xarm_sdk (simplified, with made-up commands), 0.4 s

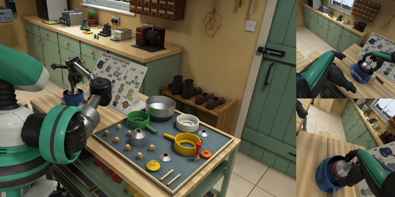R 678 67 113, 0 2 -100, 92 40 1, 66, tips 15 6 124, 24 87 125, 6 87 126, -10 39 65, -21 39 59. L 577 242 171, 25 -78 -57, -95 -31 1, 96, tips 15 12 123, 23 -106 124, 6 -106 125, -10 -40 66, -21 -39 60. Base. Camera -562 -569 738, 88 13 -45, 17 -98 5
right.set_servo_cartesian([677.8, 67.3, 112.7, 179.5, -1.2, 113.8])
right.set_gripper_position(583)
right.move_thumb(15.1, 6.4, 124.4)
right.move_index(23.7, 87.0, 125.1)
right.move_middle(6.4, 87.5, 125.8)
right.move_ring(-9.8, 39.4, 64.9)
right.move_little(-21.2, 38.8, 59.2)
left.set_servo_cartesian([577.0, 242.3, 171.2, 179.2, -55.1, -71.6])
left.set_gripper_position(850)
left.move_thumb(15.1, 12.3, 123.0)
left.move_index(23.2, -105.6, 124.3)
left.move_middle(6.0, -106.2, 125.3)
left.move_ring(-10.3, -39.7, 65.6)
left.move_little(-21.1, -38.6, 60.4)
base.move(0.0, 0.0, 0.0)

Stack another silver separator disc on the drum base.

right.set_servo_cartesian([678.7, 67.5, 167.9, 179.4, -1.2, 113.8])
right.set_gripper_position(586)
right.move_thumb(14.4, 6.0, 124.4)
right.move_index(23.7, 87.7, 125.0)
right.move_middle(6.4, 87.7, 125.8)
right.move_ring(-9.8, 40.1, 65.2)
right.move_little(-20.9, 38.8, 59.3)
left.set_servo_cartesian([577.0, 242.2, 171.3, 179.2, -55.1, -71.6])
left.move_thumb(15.1, 12.0, 123.1)
left.move_index(22.6, -105.7, 124.2)
left.move_middle(5.5, -106.2, 125.3)
left.move_ring(-10.4, -39.7, 65.6)
left.move_little(-20.6, -38.4, 60.9)
base.move(-0.1, 0.0, 0.0)
